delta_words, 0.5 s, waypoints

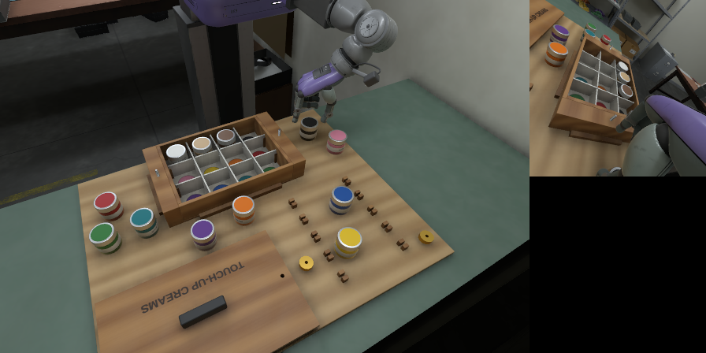R 108 466 598, -1 100 0, -100 -1 -1, 32, tips 15 13 122, 15 83 123, 6 36 86, -9 31 79, -19 32 70. Base. Camera 1384, 0 75 66, 100 0 0

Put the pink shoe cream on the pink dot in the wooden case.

R right 79 down 27 away 1 ccw 8 open 1t500500500i500500500m500500501r500500499l500500501 B500500500
